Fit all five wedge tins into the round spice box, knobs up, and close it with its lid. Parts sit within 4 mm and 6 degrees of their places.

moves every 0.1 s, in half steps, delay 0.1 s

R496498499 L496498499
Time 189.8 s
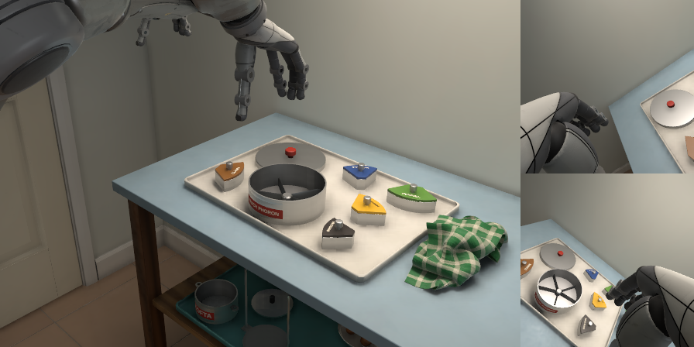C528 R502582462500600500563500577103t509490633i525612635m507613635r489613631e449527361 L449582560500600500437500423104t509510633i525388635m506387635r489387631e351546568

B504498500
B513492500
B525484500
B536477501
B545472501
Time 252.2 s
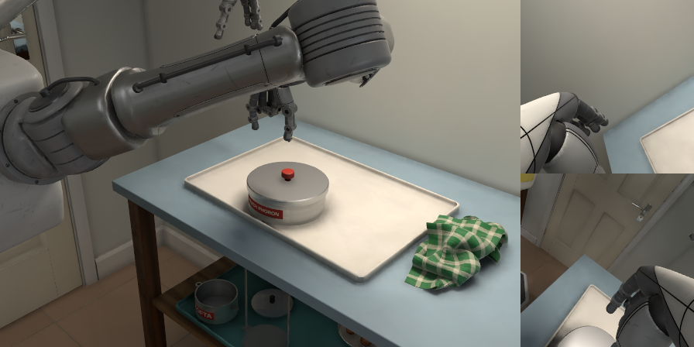C528 R506615510498600500425499566042t512510634i516591636m507547580r489543571e523543414 L489582573500600500437500422104t509510633i525388635m506387635r489387631e391546581

hold
hold
hold
hold
hold
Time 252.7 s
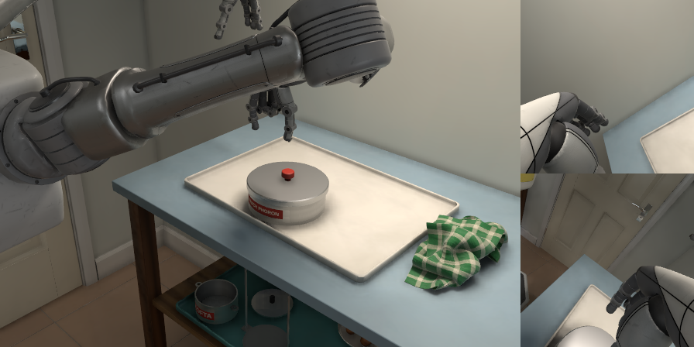C528 R506615510498600500425499566042t512510634i516591636m507547580r489543571e523543414 L489582574500600500437500422104t509510633i525388635m506387635r489387631e391546581

done
